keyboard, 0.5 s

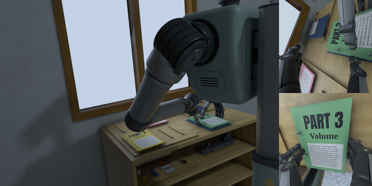R 383 456 1218, -20 98 -9, 88 22 42, 116, tips 0 -68 145, 23 66 147, 0 66 147, -23 66 147. L 257 418 1212, 13 54 83, 47 70 -53, 126, tips 0 76 145, 23 -74 147, 0 -74 147, -23 -74 147. Base. Camera 495, -2 22 98, 100 10 0

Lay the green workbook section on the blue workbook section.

R> d1 f6 w1 x15 index 0 -1 1 L> f4
